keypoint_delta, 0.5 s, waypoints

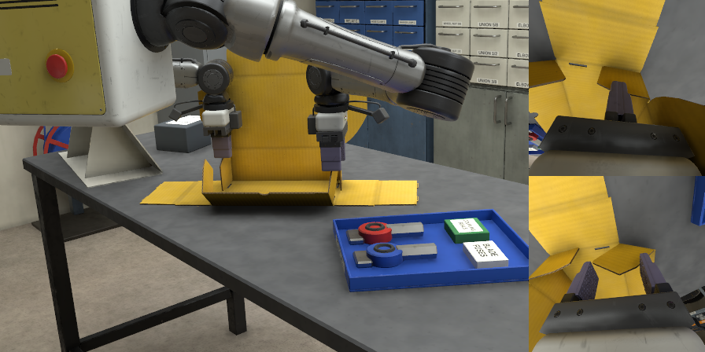R 115 385 1389, 0 100 0, -21 0 -98, 66. L -122 396 1558, 0 100 1, 22 -1 97, 0. Base. Camera 484, -2 28 96, 100 7 0

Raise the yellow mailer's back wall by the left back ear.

R513505566499499497501499505 L499507500500499503498499494 B500500500
